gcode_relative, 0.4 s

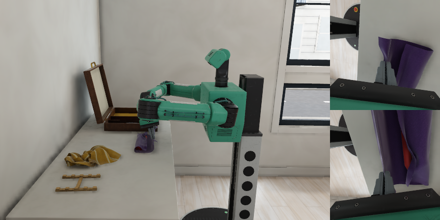R 442 -187 81, -22 1 -98, 98 0 -22, 2. L 445 -6 80, -22 -1 -97, 97 1 -22, 2. Base. Camera 405 1667 686, -2 -97 -25, -100 1 2

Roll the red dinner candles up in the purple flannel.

T1 G91 G1 X40.5 Y0.3 Z10.1 A-0.1 B8.4 C0.2 S4.3
T2 G91 G1 X40.0 Y0.6 Z9.8 A0.1 B7.8 C0.0 S4.9
